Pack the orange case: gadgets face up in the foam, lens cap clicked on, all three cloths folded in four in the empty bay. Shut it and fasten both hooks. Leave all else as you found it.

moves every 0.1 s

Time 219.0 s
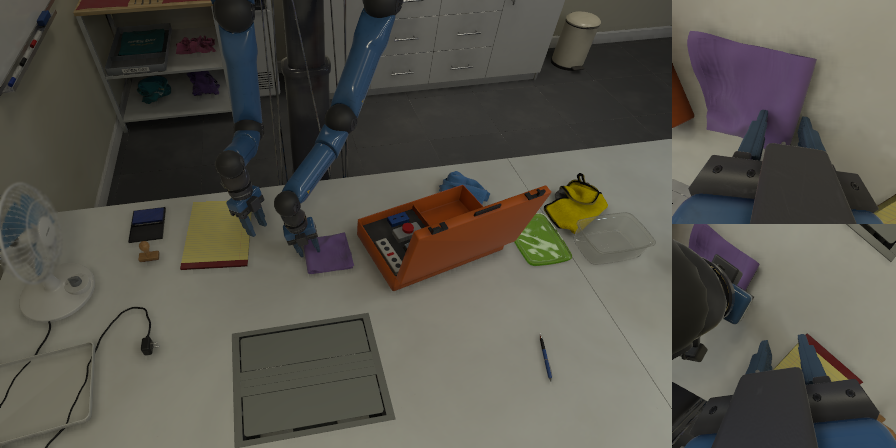C547 R440758484521597485442500418039e427729568 L478791490523597504404524483045e503708552

L501505500500500499495
hold
hold
hold
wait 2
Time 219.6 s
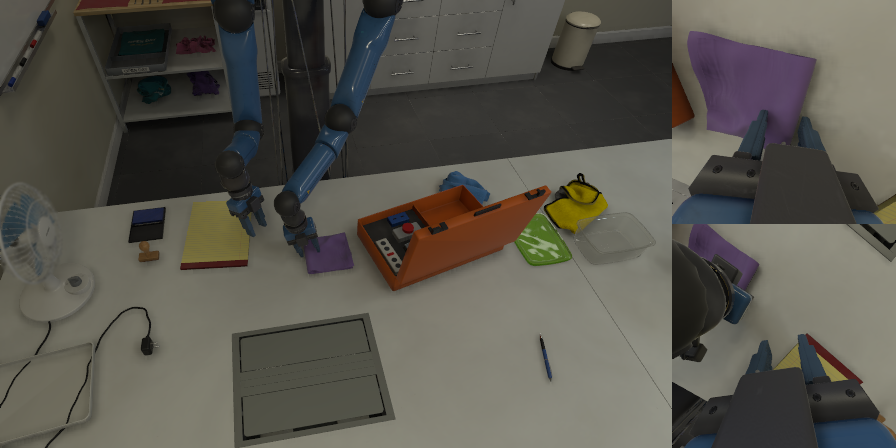C547 R440758484521597485442500418039e427729568 L478791490524597504404524483045e503708552

hold
hold
L502504500500500499495
R500500499
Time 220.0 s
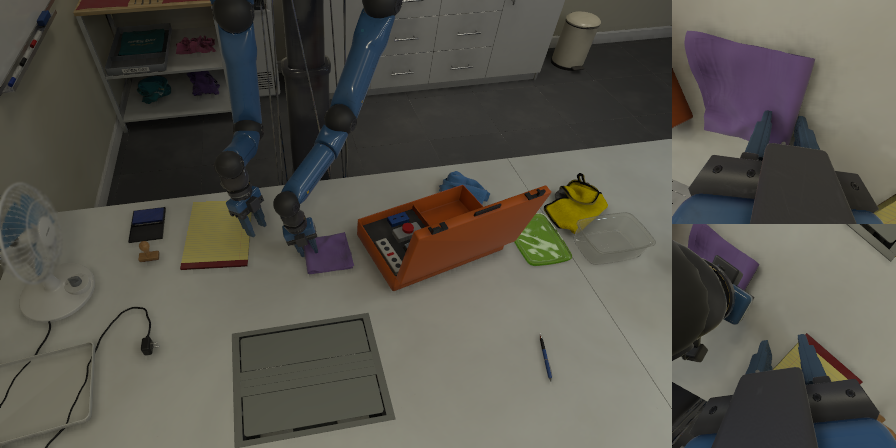C547 R440758484521597485442500418039e427729568 L478791490523597504404524483035e503708552

L502504501500500499493
hold
hold
hold
